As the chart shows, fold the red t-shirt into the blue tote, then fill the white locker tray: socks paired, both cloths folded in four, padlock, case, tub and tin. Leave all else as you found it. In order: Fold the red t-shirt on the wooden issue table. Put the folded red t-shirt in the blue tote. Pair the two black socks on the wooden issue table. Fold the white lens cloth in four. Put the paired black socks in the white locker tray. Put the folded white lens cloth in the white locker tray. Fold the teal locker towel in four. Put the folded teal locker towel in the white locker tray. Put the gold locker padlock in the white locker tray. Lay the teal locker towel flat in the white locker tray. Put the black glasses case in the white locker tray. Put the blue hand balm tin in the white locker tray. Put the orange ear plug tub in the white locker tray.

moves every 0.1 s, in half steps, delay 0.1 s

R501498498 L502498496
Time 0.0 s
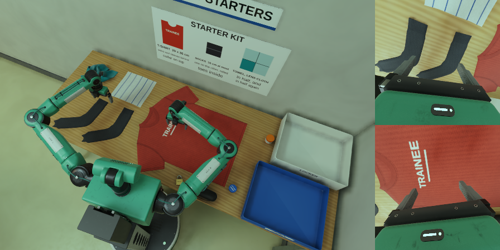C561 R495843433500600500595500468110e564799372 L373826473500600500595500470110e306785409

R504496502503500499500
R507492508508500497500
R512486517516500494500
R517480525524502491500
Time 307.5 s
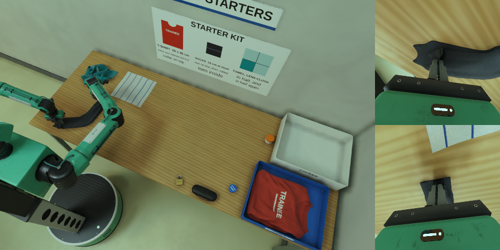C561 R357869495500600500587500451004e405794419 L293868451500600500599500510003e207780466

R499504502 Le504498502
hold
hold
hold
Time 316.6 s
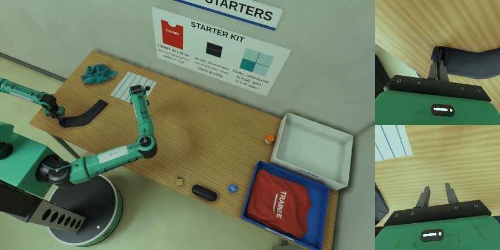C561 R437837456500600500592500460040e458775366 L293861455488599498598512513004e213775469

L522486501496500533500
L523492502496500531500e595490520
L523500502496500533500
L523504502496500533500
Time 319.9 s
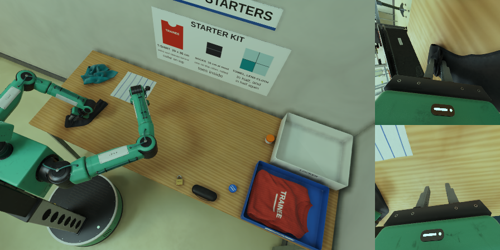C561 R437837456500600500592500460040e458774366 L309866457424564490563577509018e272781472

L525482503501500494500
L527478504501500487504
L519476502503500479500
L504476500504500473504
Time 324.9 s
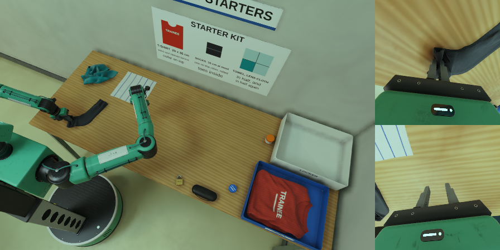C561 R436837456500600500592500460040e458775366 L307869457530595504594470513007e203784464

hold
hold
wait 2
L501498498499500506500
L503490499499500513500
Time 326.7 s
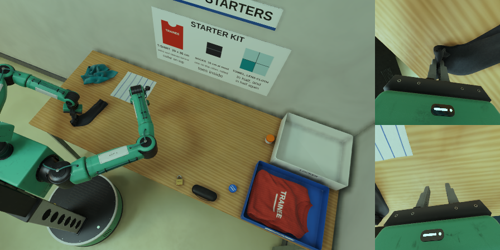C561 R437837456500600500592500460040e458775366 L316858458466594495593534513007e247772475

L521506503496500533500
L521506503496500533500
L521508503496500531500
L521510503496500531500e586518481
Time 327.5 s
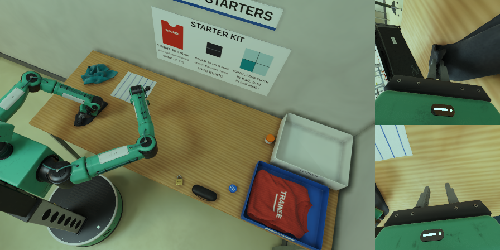C561 R437837456500600500592500460040e458775366 L326863459427568490567573509007e282780470

L500504500
hold
L498498499
hold
hold
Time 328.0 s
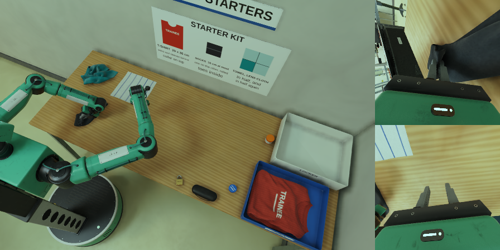C561 R437837456500600500592500460040e458775366 L326864459424564489564577509007e286783468

hold
hold
hold
L496498498500500500515
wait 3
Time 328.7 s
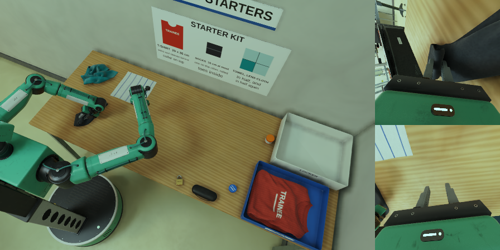C561 R437837456500600500592500460040e458775366 L326864459424564490564577509022e286783468

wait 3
L504496500e513496495
L513490501501500498500e521482492
L523482502501500494500e528474491
L527478504502500492503e521474492
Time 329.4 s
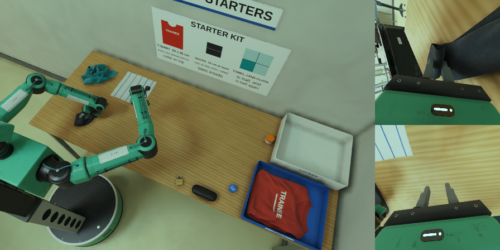C561 R437837456500600500592500460040e458775366 L328863460424565490564576509022e288781467

L522476501502500486500
L509476500503500479504
L497476501504500473500
L492476498504500469504
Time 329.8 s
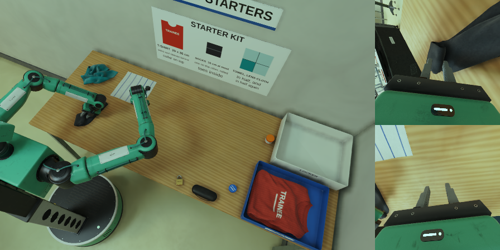C561 R437837456500600500592500460040e458775366 L332859460432573491573568510028e288775467

L492476498504500469500
L491476496504498469504
L490480498505498469500
L486484498505500469505
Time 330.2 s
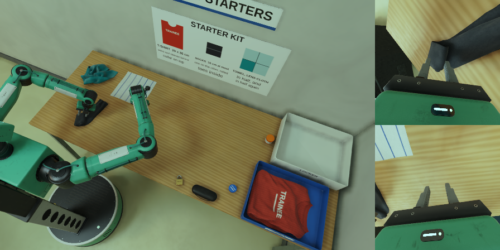C561 R437837456500600500592500460040e458775366 L331854460451587493586550512036e275768472

L482492496504500469500
L478500494504500469505e427490510
L476504495504500469500
L476504495504500469505
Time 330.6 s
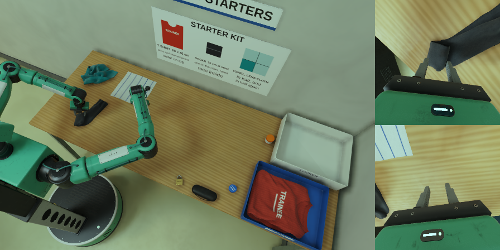C561 R437837456500600500592500460040e458775366 L328853459471596496595529513046e260765474

L476504495504500469500
L476502495504500469505
L476502495505500471500
L478502496505500471500
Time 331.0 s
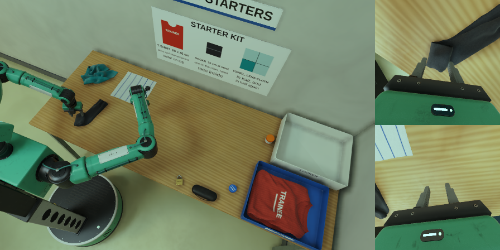C561 R437837456500600500592500460040e458775366 L323854459494600499599506514056e243765475

L482502496502500477500
L488500497500500485500
L495500497501500494500
hold
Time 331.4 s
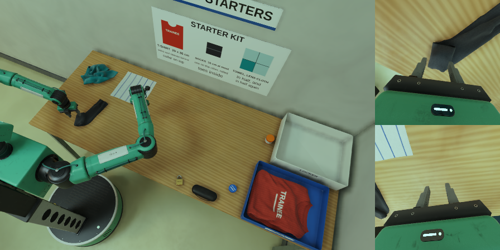C561 R436837456500600500592500460040e458775366 L320855458508600501599492513056e230768473

hold
hold
L496504498501500498500
L496512498502500496500
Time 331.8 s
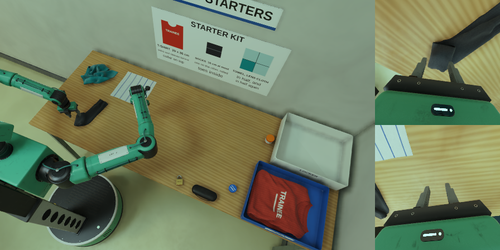C561 R437837456500600500592500460040e458775366 L320855458508600501599492513056e229768473

L496524498501500494500e494516499
L496532498500498491496e492518498
L494536499502498490500
L495536497502500492500
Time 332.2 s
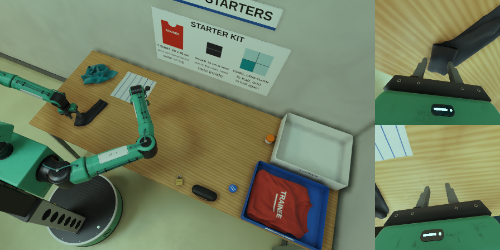C561 R437837456500600500592500460040e458775366 L319860458513599502598487514052e227770473

L495532497501500494500
L496526498
L498520499501500498500
L501518498
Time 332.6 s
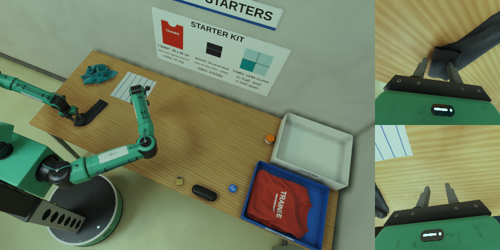C561 R437837456500600500592500460040e458775366 L319867458517599502598483514052e225775473

L499514497
L498510499
hold
hold
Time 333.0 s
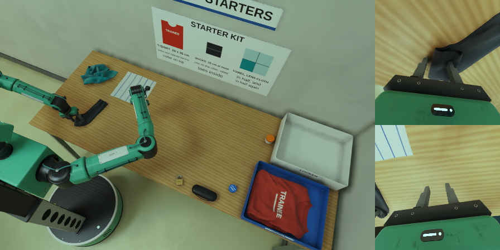C561 R437837456500600500592500460040e458775366 L319869458517598503597482514052e225777473

hold
hold
L503504499501500498491
L507504499500500496482
L507504499501500494500
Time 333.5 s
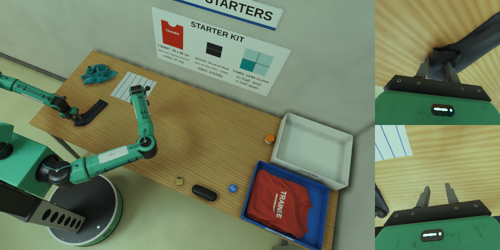C561 R437837456500600500592500460040e458775366 L320869459519598503597480513035e225777472

L507506499502500492490
L509506500501500487500
L507506499501500487490
L507504499502500492490
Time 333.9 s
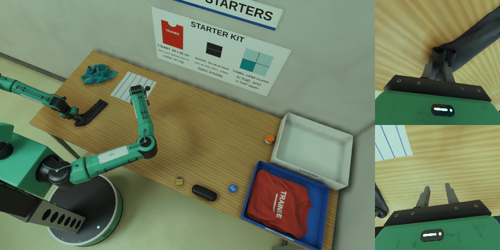C561 R437837456500600500592500460040e458775366 L322869459527596504595472513017e223779472

L507504499501500498492
L509504500500500500492
L511502501500500500495e514500504
L507502499500500500495e514496504
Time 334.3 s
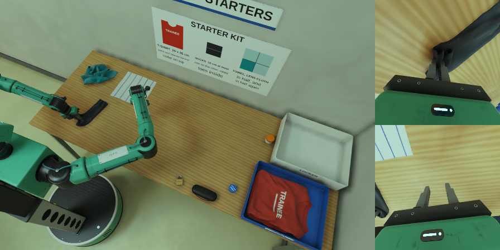C561 R437837456500600500592500460040e458775366 L324868459530595505594470513008e222780472

L503504499
hold
hold
hold
L500498500499498506500
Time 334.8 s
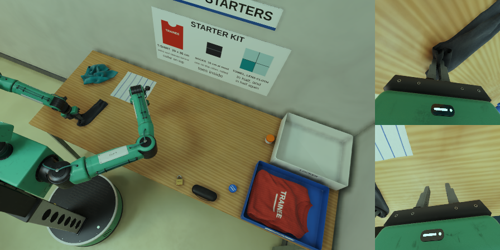C561 R437837456500600500592500460040e458775366 L324868459530595505594470513007e223779472

L502492501497498512500
L505482503496498522500
L505474503495496529500
L507468503495492531500
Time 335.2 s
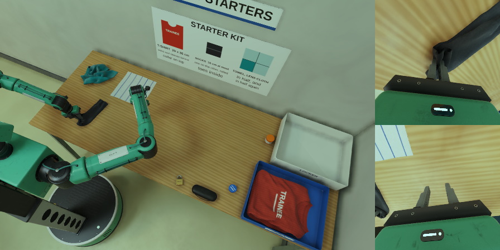C561 R437837456500600500592500460040e458775366 L325867460522597503596478515007e228777473

L509470504493490530500
L511474510494486528500
L512480512492482527500
L513484515493480525500
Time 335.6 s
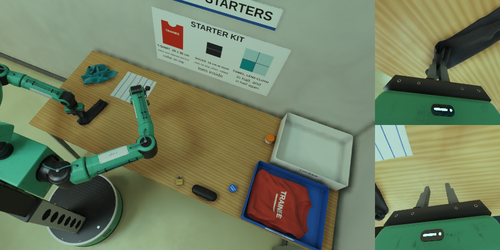C561 R437837456500600500592500460040e458775366 L327861461501600499597499523007e241771475

L513484515493480525500
L516484514493478525500e560494499
L516484514491478524500e556494498
L514488513491478524500
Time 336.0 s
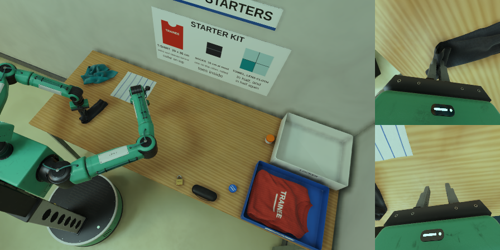C561 R437837456500600500592500460040e458774366 L331858464484598492591518536007e253769475

L513492515490478522500
L514494513488478521500
L514500513486478520500
L514502513485480522500
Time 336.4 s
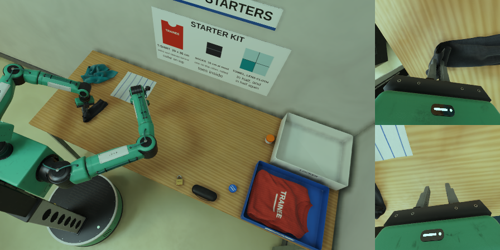C561 R437837456500600500592500460040e458774366 L334856467470593481580536548007e263770474

L513504515485480522500
L513504515486478520500
L513506515486478520500
L513508515484478519500
